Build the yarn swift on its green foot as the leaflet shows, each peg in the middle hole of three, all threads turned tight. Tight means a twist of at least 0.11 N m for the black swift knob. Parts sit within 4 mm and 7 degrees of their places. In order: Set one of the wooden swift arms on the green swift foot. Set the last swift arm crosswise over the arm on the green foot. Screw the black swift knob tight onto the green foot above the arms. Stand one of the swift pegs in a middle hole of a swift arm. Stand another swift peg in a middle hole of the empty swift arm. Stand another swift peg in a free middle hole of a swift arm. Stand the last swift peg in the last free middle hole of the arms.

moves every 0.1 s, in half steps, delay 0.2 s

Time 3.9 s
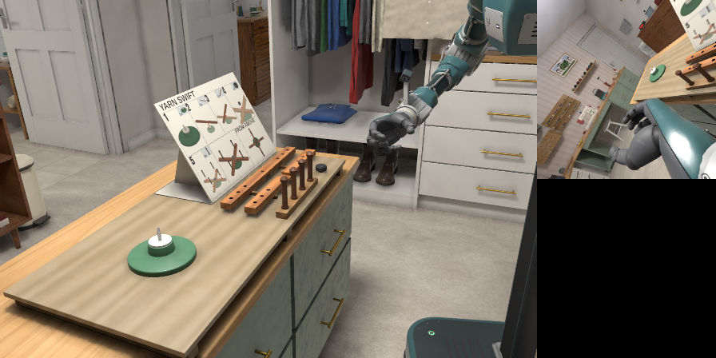C524 R567587504505499400401515495045t522515625i521578625m504573625r487568622l481537603e643564609

Rl502497497 B500501500
Rl501498497 B503505499
Rl501498497 B507514499
Rl500498497 B512524498
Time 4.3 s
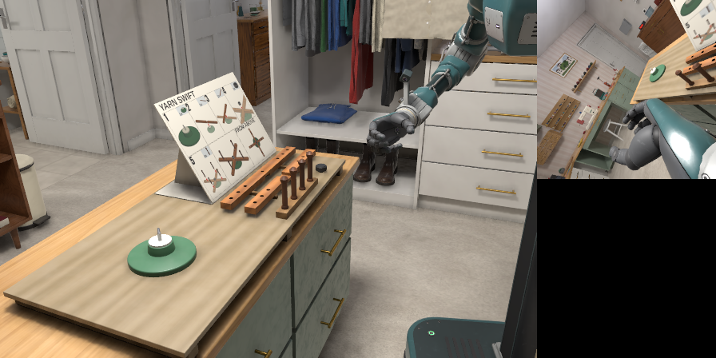C524 R567587504505498400401515495045t522515625i521578625m504573625r487568622l483534599e643564609

Rl500498497 B516534497
R498500494l500498497 B520542496
Rl501498497 B523550495
Rl501498497 B526555495
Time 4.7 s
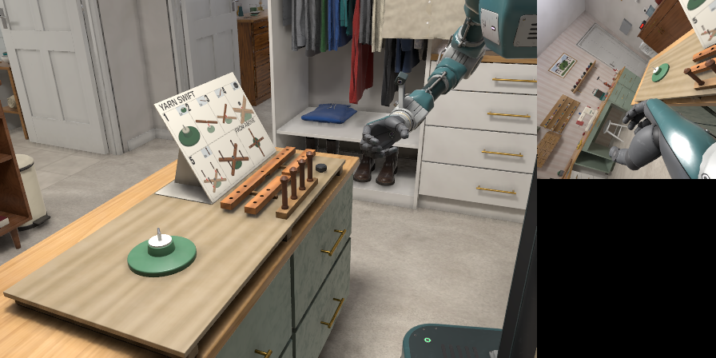C524 R559587493504499400401515496045t522515625i521578625m504573625r487568622l483531595e635564598

Rl501499497 B529560494
Rl500499497 B531563494
Rl500499497 B532566494
Rl500499497 B532566494
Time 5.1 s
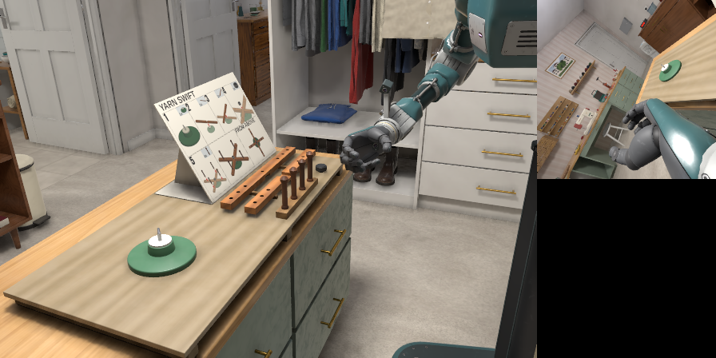C524 R543587473502499400401515498045t522515625i521578625m504573625r487568622l484529591e622564576

Rl500499497 B531565494
Rl500499497 B529561494
Rl500499497 B527557495
Rl500500497 B525552495
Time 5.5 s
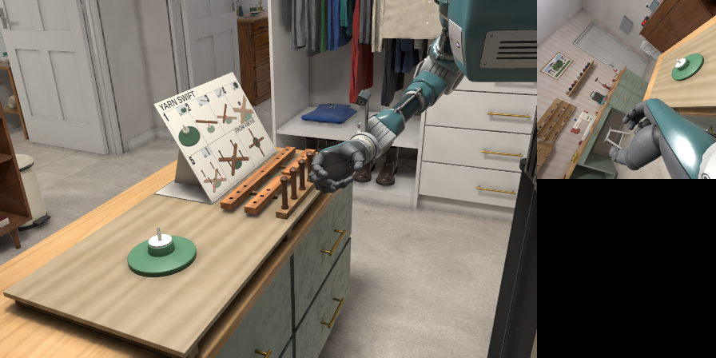C524 R526587451501499400401515499045t522515625i521578625m504573625r487568622l484528587e606564553

Rl500500497 B522546495
Rl500500496 B518538496
Rl500500496 B514529497
Rl500500496 B509519498
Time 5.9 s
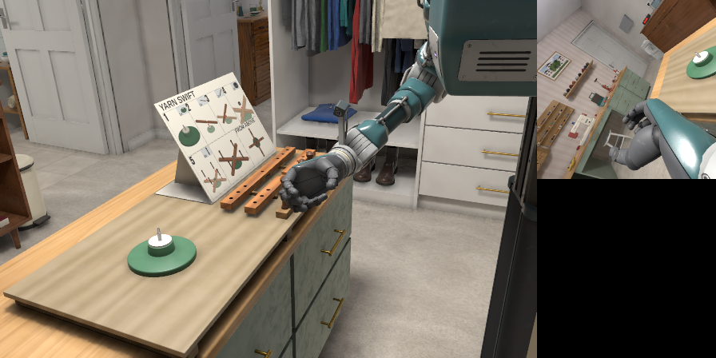C524 R514587436499499400401515500045t522515625i521578625m504573625r487568622l484528583e597564539

Rl500500496 B505509499
Rl500500496
Rl500500496
Rl500500496
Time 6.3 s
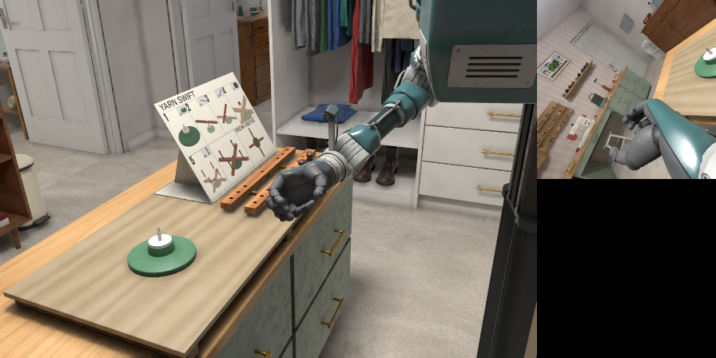C524 R509587431499499400401515501045t522515625i521578625m504573625r487568622l484527577e592563531

Rl500500496
Rl500500496
Rl500501496
hold
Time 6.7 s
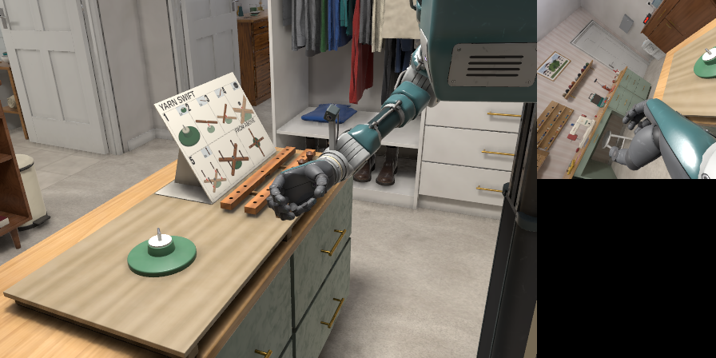C524 R509587431499499400401515501045t522515625i521578625m504573625r487568622l484528572e591564531

Rl499501497
Rl499501497
Rl499501497
R499502496502502499500l499501497
R492508497510510498500l499501497
R483516494521520498500l500502497
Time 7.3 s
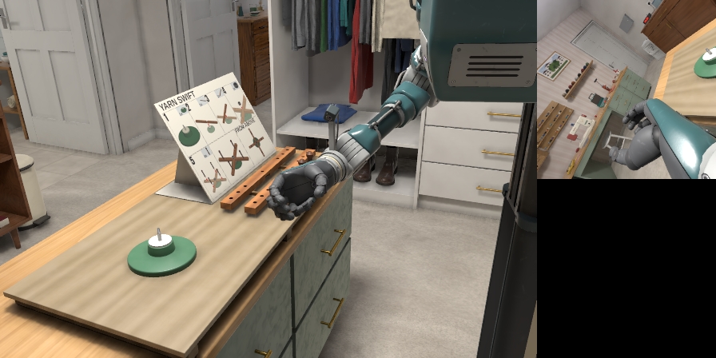C524 R509587431499499400401515501045t522515625i521578625m504573625r487568622l483529566e591564531

R473524491531530497500l500502497
R466526490538536498500l499502497
R461524489541538501500l499502497
R458516493543540500500l499502497
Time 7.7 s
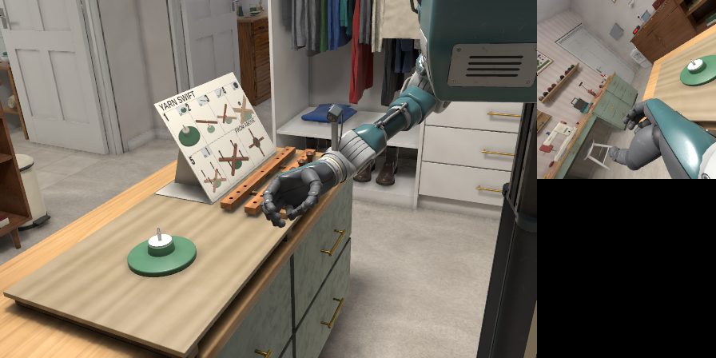C524 R503592430481518404404515522045t522515625i521578625m504573625r487568622l482532561e596568525

R455506496543540500500l499502497e505550425
R452496504542542499500l499502497e493548421
R451484513540542497500l499502498
R454478520538544494500l499502498
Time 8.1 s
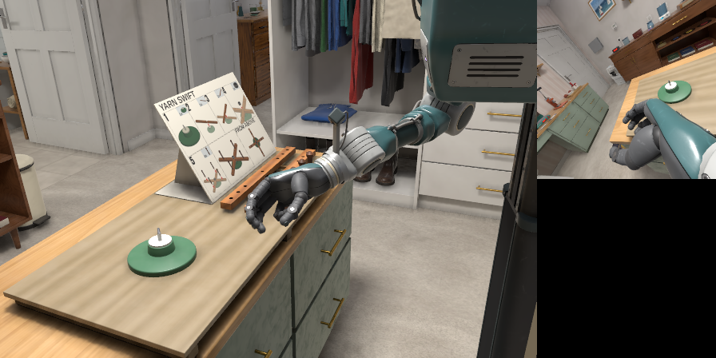C524 R495595430459541419412505547045t522515625i521578625m504573625r487568622l481534558e598576514

R461472532536544488500l499502498
R466472545533544481500l499502498
R472474560530540473500e446528437
R478482575525534465500e436520456
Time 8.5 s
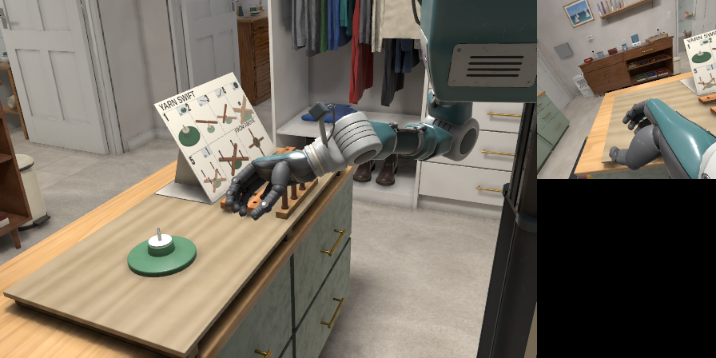C524 R486592437442562447430495571045t522515625i521578625m504573625r487568622l479537555e594585497

R487494593519524456500e435510487
R494506605515512451500e439500519
R496512617511496451500e447488557
R497510626505482453500e461476582
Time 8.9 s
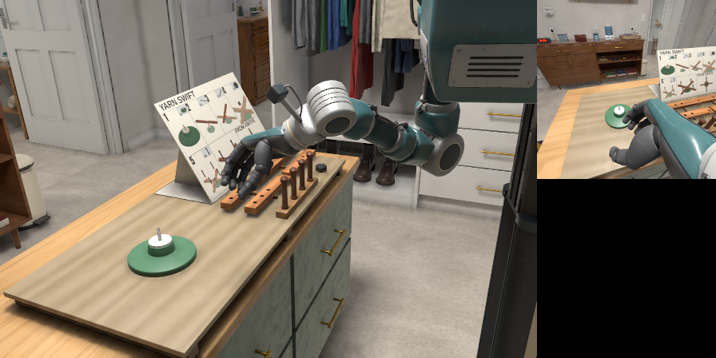C524 R483590457456585472446500584045t522515625i521578625m504573625r487568622l479538554e580589489

R501502629500474461500e476466597
R502494628497470469500e490458601
R504482625495468476500e500450599
R504472625493466483500
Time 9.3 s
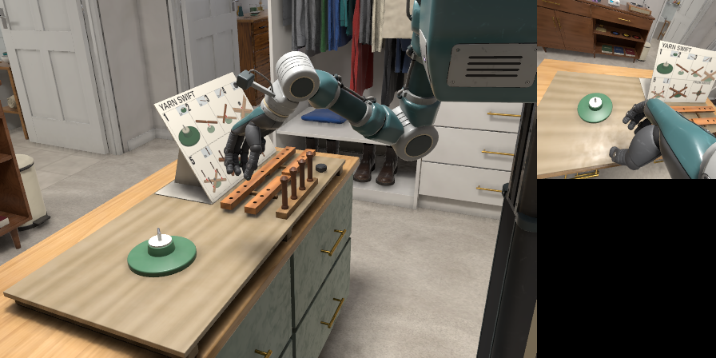C524 R483592483486594468435515574045t522515625i521578625m504573625r487568622l479538554e575583507

R507466624492468490500
R511466622490470497500
R513466622493470503500
R515468623494472507500
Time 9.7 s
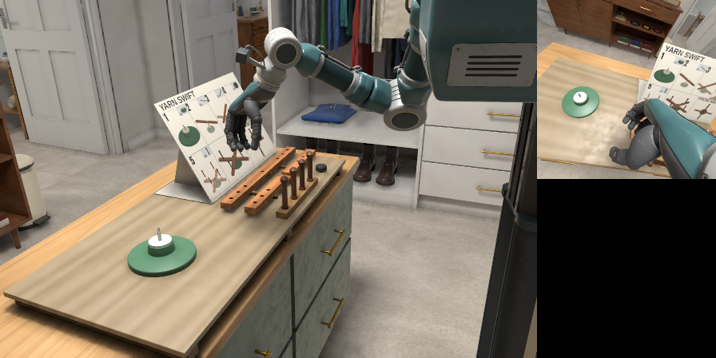C524 R485586505501593463423525559045t522515625i521578625m504573625r487568622l479538554e576574521

R520474623495474510500e533462536
R526482621496476512500e531472524
R532496621499478513500
R538506620503480514500
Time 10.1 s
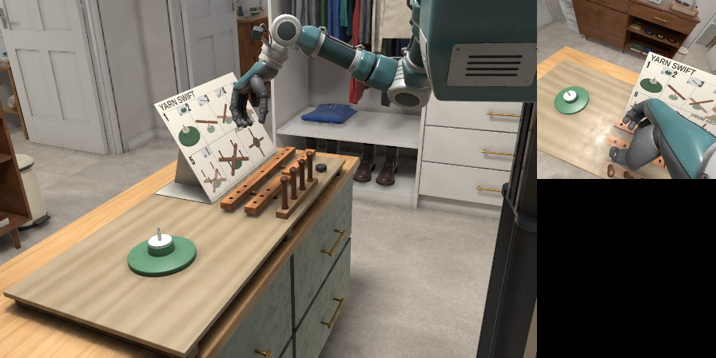C524 R488580534504591458411522539045t522515625i521578625m504573625r487568622l479538554e584563533

R547518615506482515500
R553528610508484514500
R560538603510488513500
R560544595513490510500
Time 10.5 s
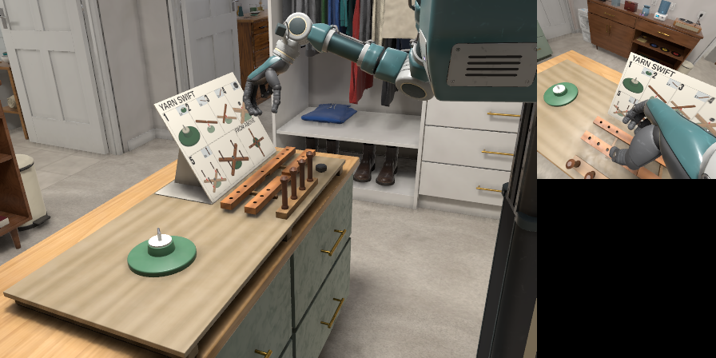C524 R495582555500592460405513529045t522515625i521578625m504573625r487568622l479538554e589560535

R556544579513490510500
R548542563509492507500
R532540543506496504500
R519534527
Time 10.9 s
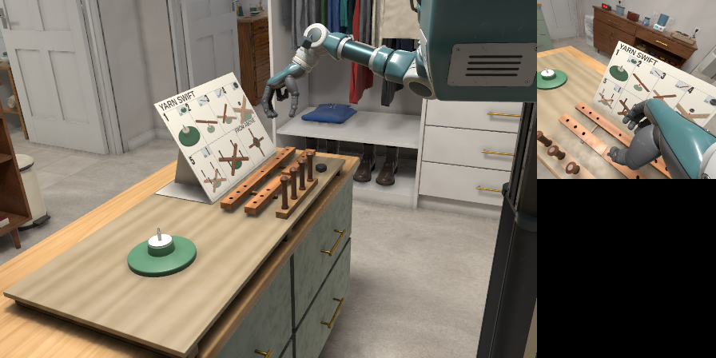C524 R507592576495594467402502522045t522515625i521578625m504573625r487568622l479538554e594560534

R508518510
R503504501
hold
hold
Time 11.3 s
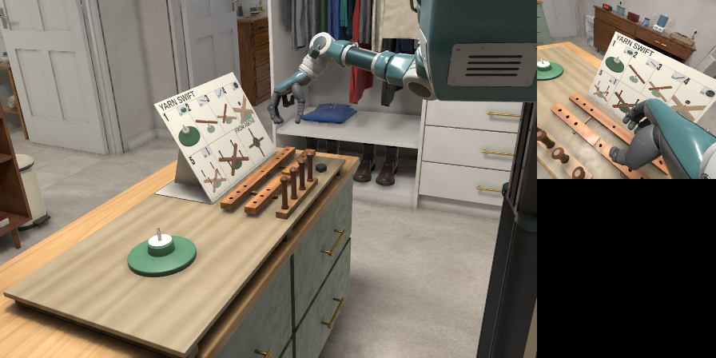C524 R509597580495595468402502521045t522515625i521578625m504573625r487568622l479538554e593560534

hold
hold
R501496497
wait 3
R501500497
R501510497e494514500
R501526497e496532500
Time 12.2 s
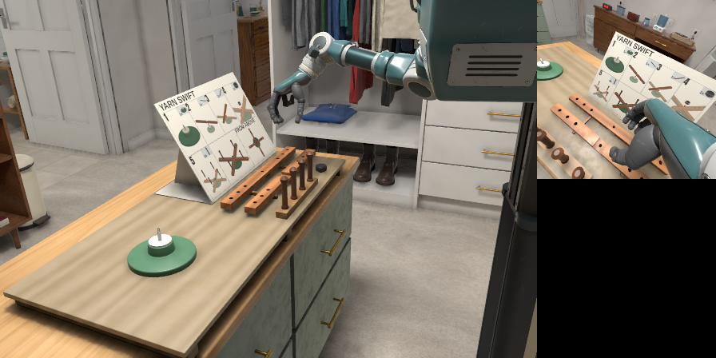C524 R509596580495595468402502521045t522515625i521578625m504573625r487568622l479538554e593560534

R503544497e496544500
R504552499e496546500
R501552497e496544500
R501544497e496542501
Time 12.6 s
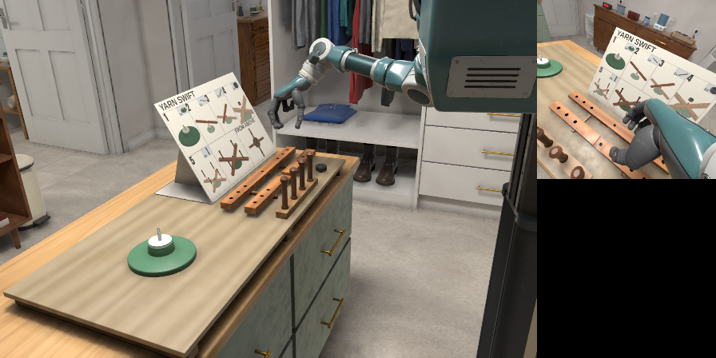C524 R510603580495595468402502521045t522515625i521578625m504573625r487568622l479538554e593568534

R501536497e497540503
R501526497e500538504
R501512497e500524504
hold
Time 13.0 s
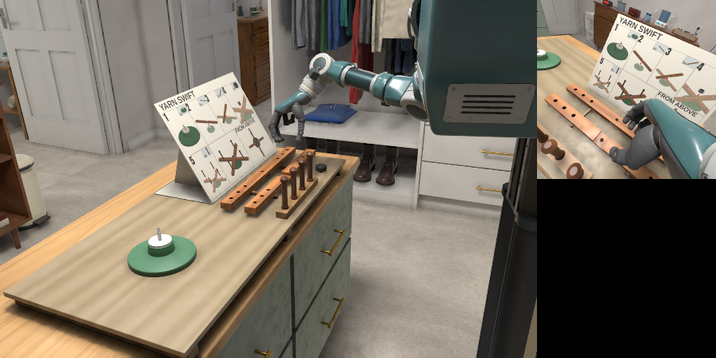C524 R510612580495595468402502521045t522515625i521578625m504573625r487568622l479538554e593576534

hold
hold
hold
R501504497
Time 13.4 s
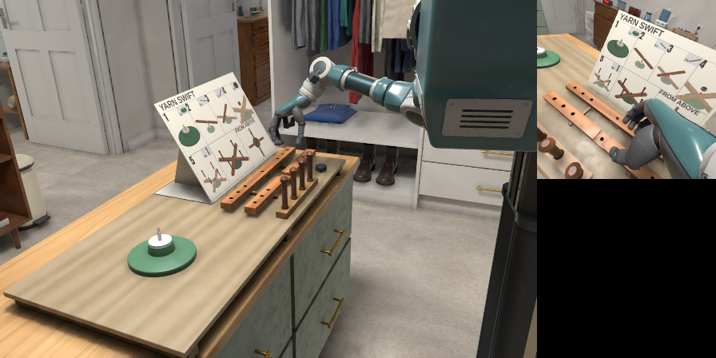C524 R510613580495595468402502521045t522515625i521578625m504573625r487568622l479538554e593577534

R502520495
R502538493
R503558492
R503570492500498500500
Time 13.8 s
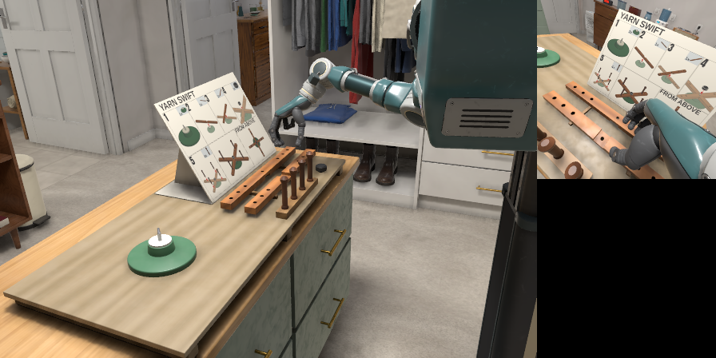C524 R510616580495595468402502521045t522515625i521578625m504573625r487568622l479538554e593579533

R503570492
R500560496
R500546496
R501536497
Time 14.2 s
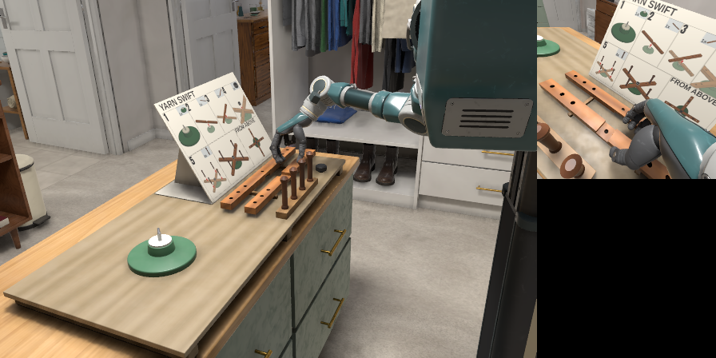C524 R510629579495594467402502520045t522515625i521578625m504573625r487568622l479538554e590582530

R503520497
R501506497
hold
hold
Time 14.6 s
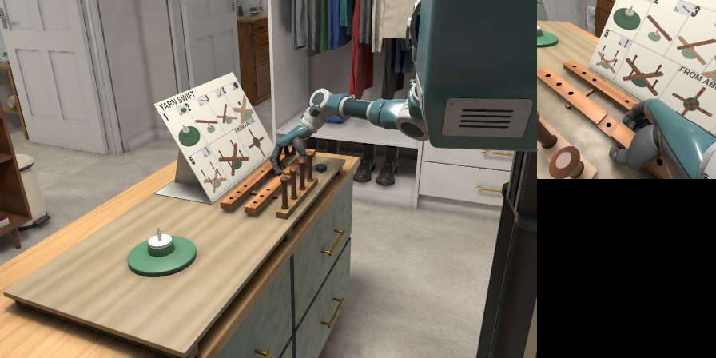C524 R510636579495594468402502521045t522515625i521578625m504572625r487568622l479538554e589584529

Rt500517500i500494501r499492500
Rt499518500i501489499m500499500r500488496
Rt499518499i501488498m499494501r500488496
Rt500520497i500487497r501488495
Rt498525494i500487497r502489495
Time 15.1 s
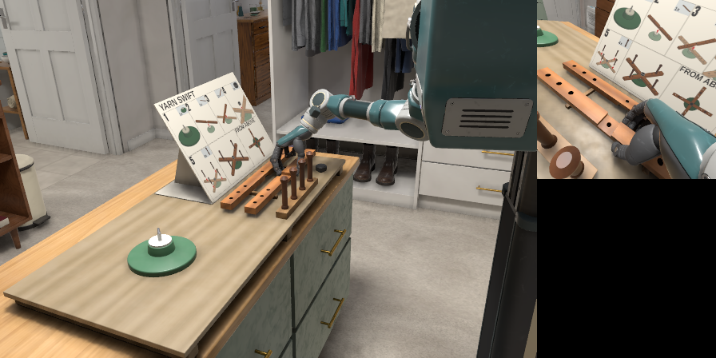C524 R510636579495595468402502521030t522526625i522570625m504572625r487561621l479538554e589584529

Rt496525494r502489495
Rt494525493
Rt495525493i500487496
hold
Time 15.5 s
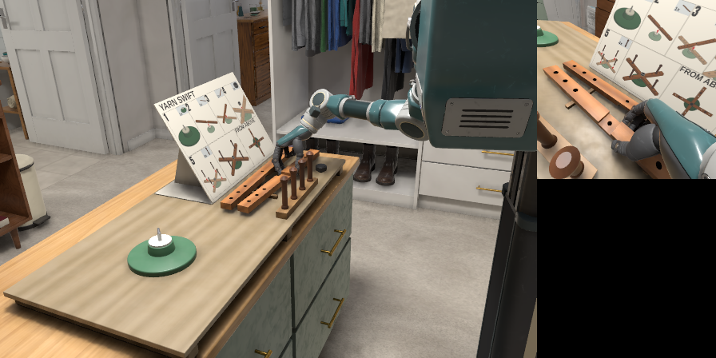C524 R510636579495594468402502521027t523526626i522569625m503567626r487559620l479538554e589583529

hold
R501472497
R500442500
R495410504500500500500
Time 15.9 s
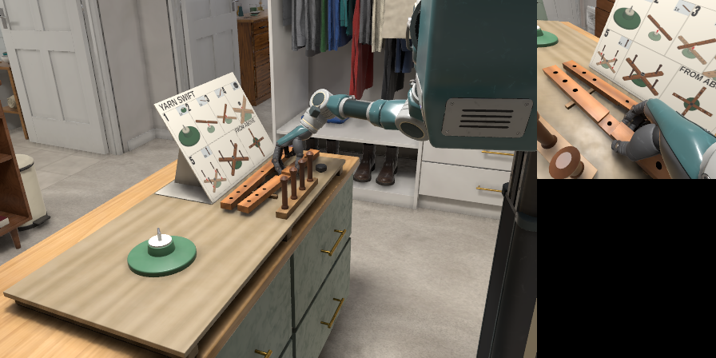C524 R510635579495594467402502521027t523526626i523569625m503567626r487558620l479538554e589583529

R490396502
R480390497498500501500
R470396484496498501500
R455422457
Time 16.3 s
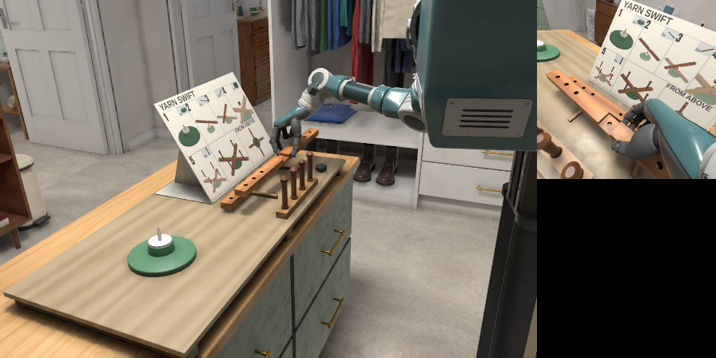C524 R508615579495594468402502521027t523526626i523569625m503567626r487558619l479538554e591578534

R445450429497498499500
R440478412497498499500
R438490406
R437500404496498501500
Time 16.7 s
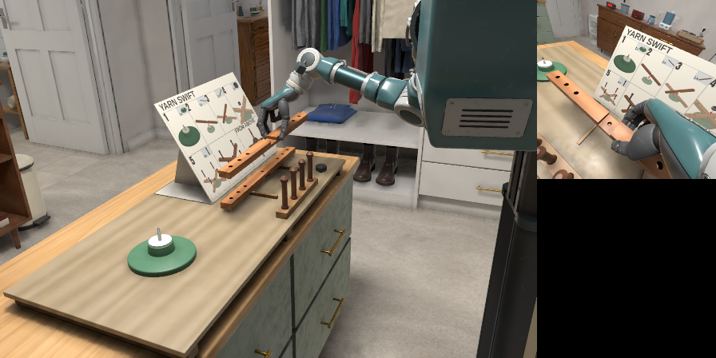C524 R497604567496594466402503519027t523526626i523569625m503567626r487558619l479538554e589577535

R436498407
R436498407
R438498406498500501500
R437500404496498500500
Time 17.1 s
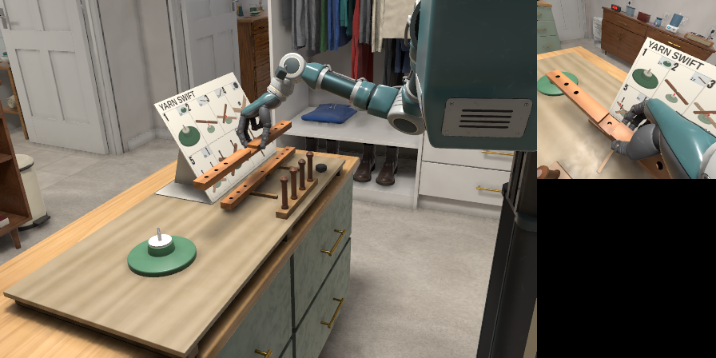C524 R484604548497594465402504518027t523526626i523569625m503567626r487558619l479538554e583582532

R438498406
R438498406
R438498406498500501500
R437500404498498501500
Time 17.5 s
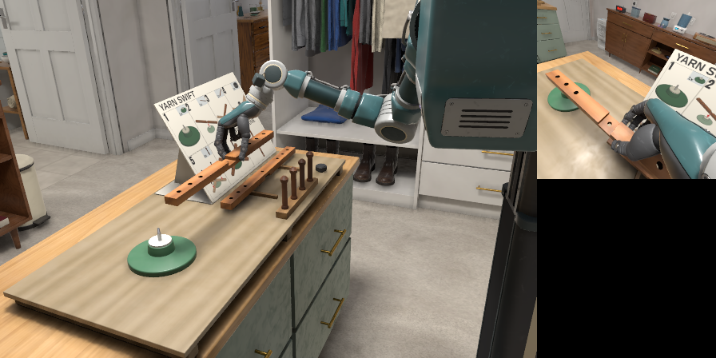C524 R473605532498593463402505517027t523526626i523569625m503567626r487558619l479538554e576585529

R436504407498498501500
R437508409498498501500
R435514409496498501500
R436518411
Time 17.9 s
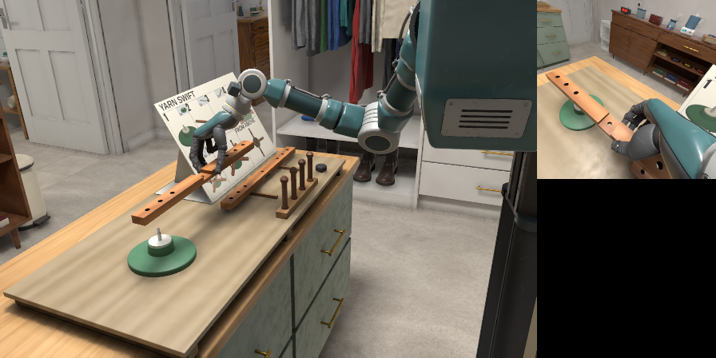C524 R458606511499592462401505516027t523526626i523569625m503567626r487558619l479538554e561589521

R435522416498500501500
R441522424498500501500
R448520432
R460516447
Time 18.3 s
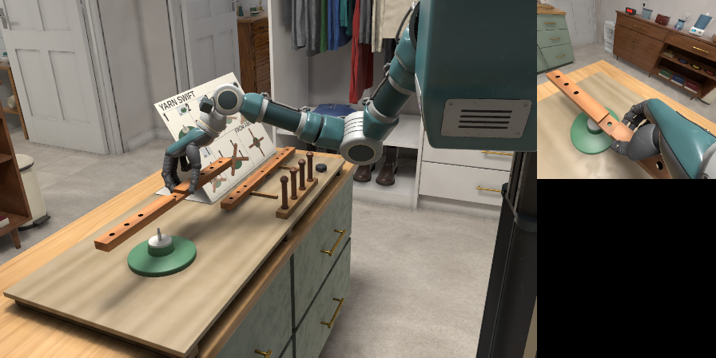C524 R445611494499592460401506515027t523526626i523569625m503567626r487558619l479538554e549592512

R472510461500498500500
R486504480
hold
R501498497
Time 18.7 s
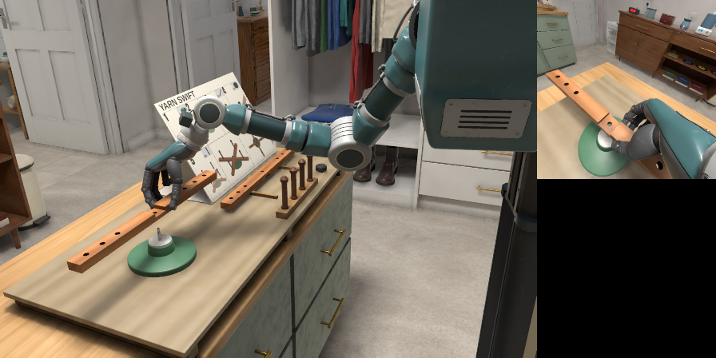C524 R439614486500592460401506514027t523526626i523569625m503567626r487558619l479538554e543592507

hold
hold
R501500497
R504504499498502501500
R506508500
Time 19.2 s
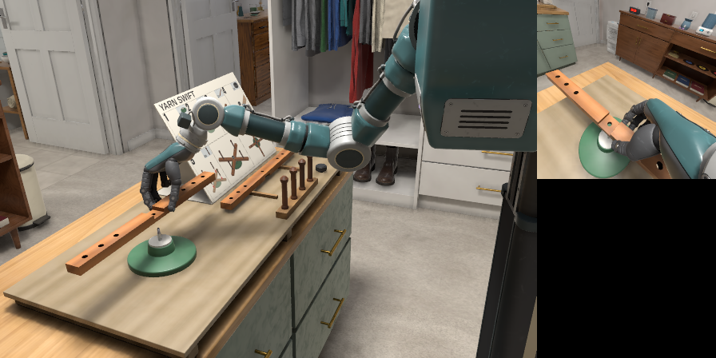C524 R439614486500592460401506514027t523526626i523569625m503567626r487558619l479538554e543592506

R504508500
R504508499501502502500
R504510499
R506510498500502500500
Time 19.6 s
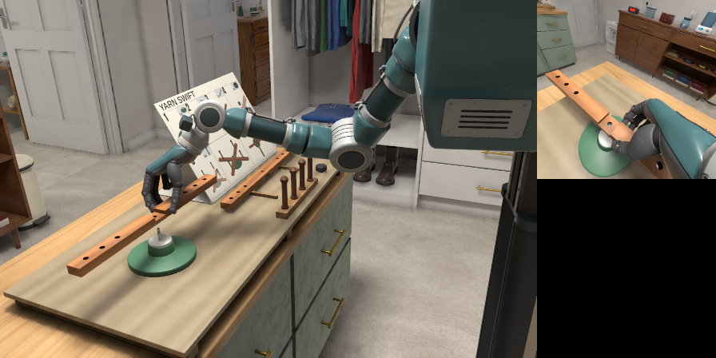C524 R439616486499591459401506515027t523526626i523569625m503567626r487558619l479538554e544592506

R504508499500502500500
R504508499
R504510499
R504510499500502500500
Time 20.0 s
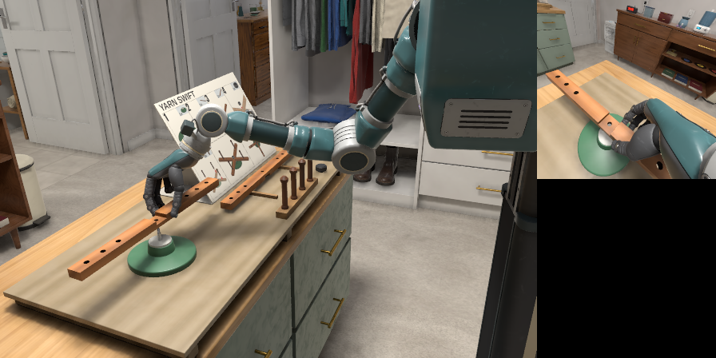C524 R440618486498591460402506517027t523526626i523569625m503567626r487558619l479538554e545593506

R502510499
R502508499
R501508497
R501508497
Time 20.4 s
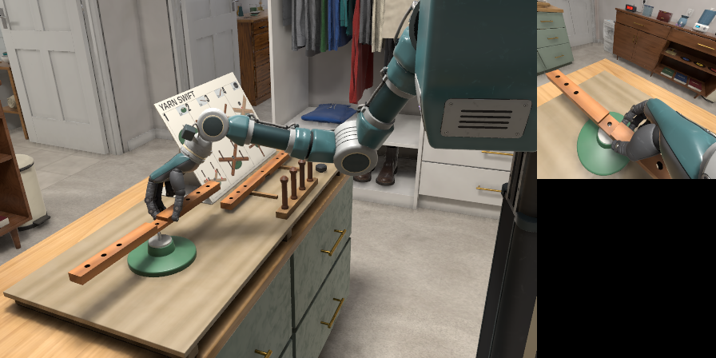C524 R440621486498591460402506518027t523526626i523569625m503567626r487558619l479538554e546594505

R501510497
R502508499
R501508497
R501508497
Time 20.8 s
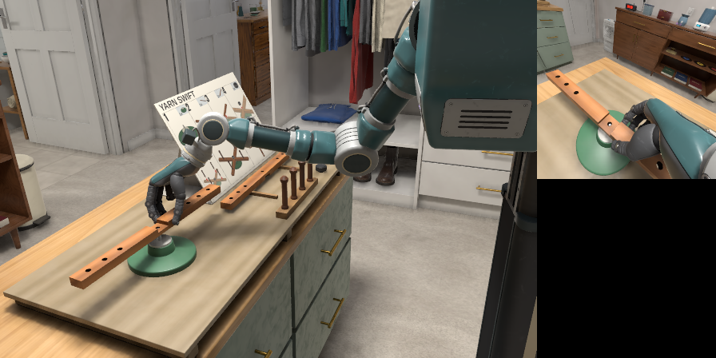C524 R440623486498591459402506518027t523526626i523569625m503567626r487558619l479538554e546594505

R501510497
R501512497
R501498497
hold
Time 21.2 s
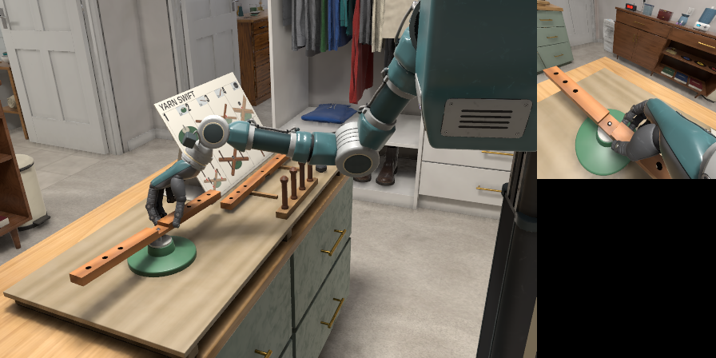C524 R440625486498591459402506518027t522526626i523569625m503567626r487558619l479538554e547595504

hold
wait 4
R501500497
R502504499
R502510499
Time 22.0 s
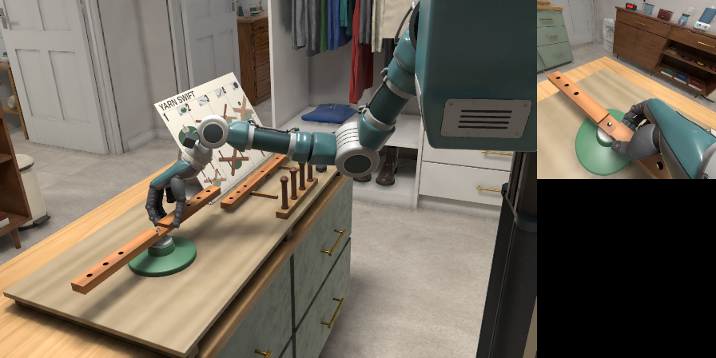C524 R440624486498591460402506518027t522526627i523569625m503566626r487558619l479538554e546595504

R501510497501498502500
R501510497
R502508499
R504510499
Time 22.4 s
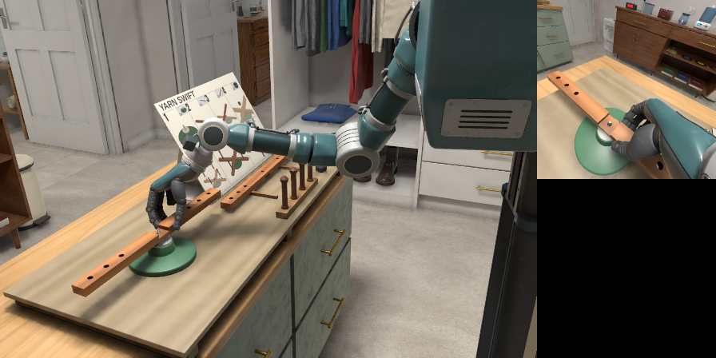C524 R440626486498592460402505517027t522526627i523569625m503566626r487558619l479538554e547595504

R501508497
R501506497
R502502499502500499500
hold
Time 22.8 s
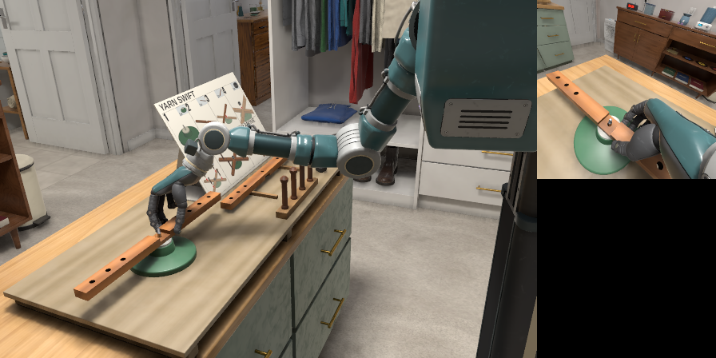C524 R440628486498592460402505517027t522526627i523569625m503566626r487558619l479538554e547595504

hold
Rt502495499i500508500m501506499r500506499
Rt506483499r501506499
Rt509481498i499507499r502506499
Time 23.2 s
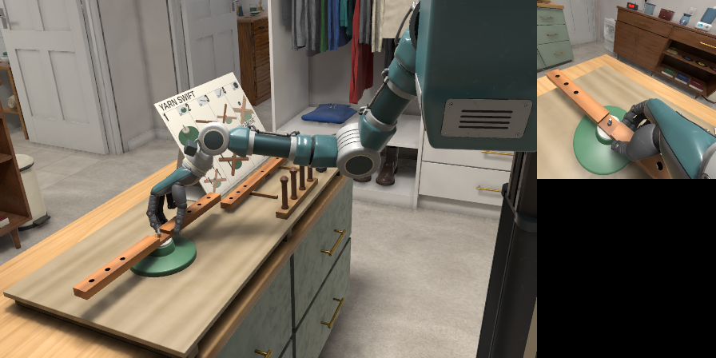C524 R440628486498592460402505517028t523525626i523570625m503568626r487559619l479538554e547595504

R501500497t503481498i500508500r501508500
Rt496495499i499503501r500506502
Rt493504500i499501501r499503502
Rt495508500i499498501r499499502
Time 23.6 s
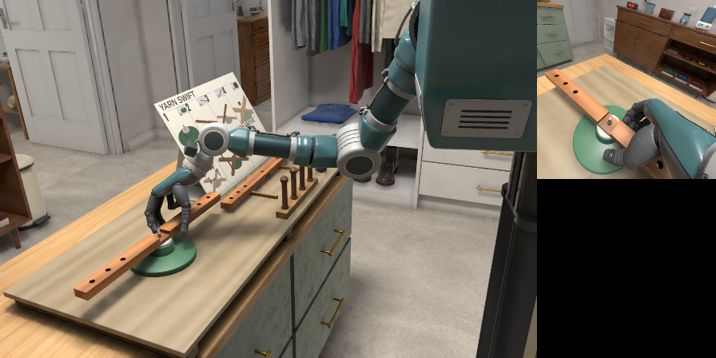C524 R440629486498592460402505517056t528505624i523580625m504572625r488568618l479538554e547595504

Rt497507500i499498500r500499502
hold
Rr500500501
Rt500501500
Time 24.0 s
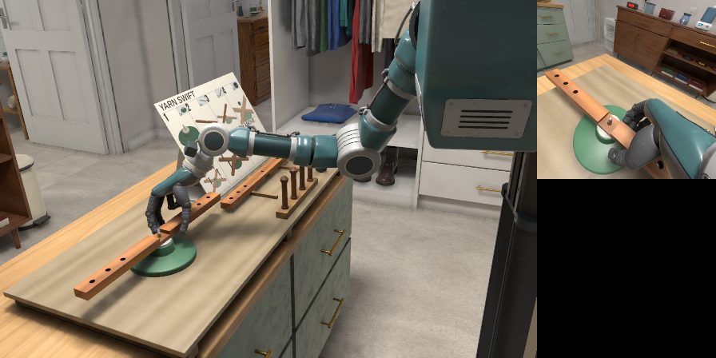C524 R440629486498592460402505517047t523513625i521578625m504572625r488568621l479538554e547595504

Rt500501500
hold
R502486499
R502460499
R503432507
R510414520
R523418543
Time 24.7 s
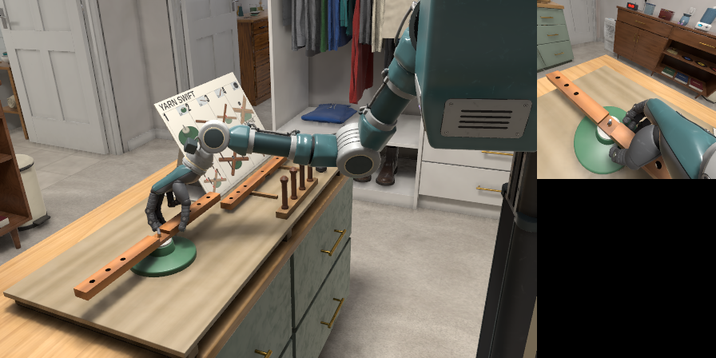C524 R440624487498592460402505517045t522515625i521578625m504572625r487568622l479538554e546594505

R536438565502500499500
R547466583
R553486591502502499500
R555496592503502501500
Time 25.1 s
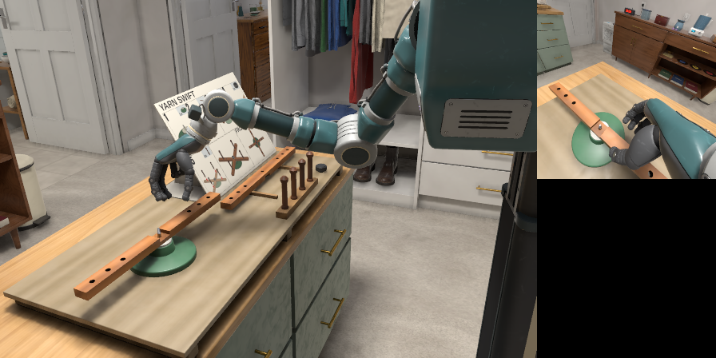C524 R444610495498592461402505517045t522515625i521578625m504572625r487568622l479538554e548591512

R555500592
R553500593
R553500593502500499500
R554500595
